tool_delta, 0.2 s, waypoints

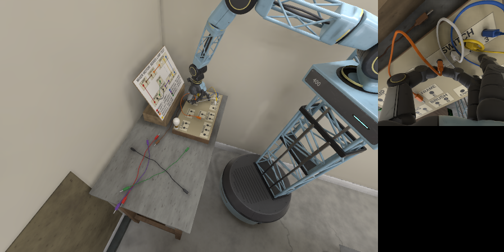R 105 863 898, 6 100 3, 82 -7 57, 5, tips 0 -17 157, 30 95 177, 0 11 160, -30 94 176. Base. Camera 1732, 5 79 61, 100 -6 0

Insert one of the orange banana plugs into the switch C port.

R503501491500500500504t500498500i500521487m500505500r500522487 B499500500
